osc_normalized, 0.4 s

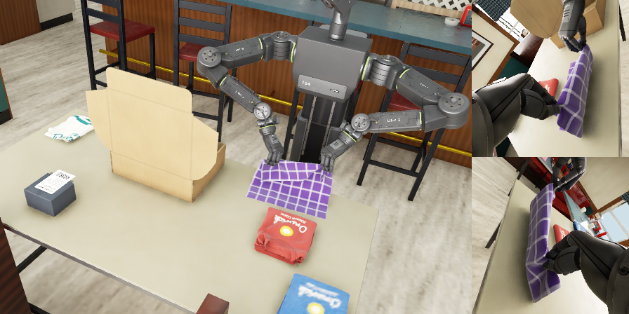R 394 -73 105, 11 0 -99, 51 86 6, 0, tips 12 35 105, 18 43 106, 3 41 105, -10 38 102, -24 40 92. L 393 122 158, 10 0 -99, -73 68 -8, 0, tips 14 -31 105, 17 -41 105, 2 -41 105, -10 -38 102, -23 -40 92. Base. Camera 1671 240 1031, -77 -28 -58, -40 91 9

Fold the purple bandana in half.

[-0.128, 0.001, -0.111, 0.001, 0.025, -0.014, 1.00, 0.000, 0.000, 0.000, 0.000, 0.000, 0.000, 0.000, 0.000, 0.000, 0.000, 0.000, 0.000, 0.000, 0.000, 0.000, -0.124, 0.001, -0.104, 0.005, 0.013, 0.019, 1.00, 0.000, 0.000, 0.000, 0.000, 0.000, 0.000, 0.000, 0.000, 0.000, 0.000, 0.000, 0.000, 0.000, 0.000, 0.000, 0.000, 0.000, 0.000]
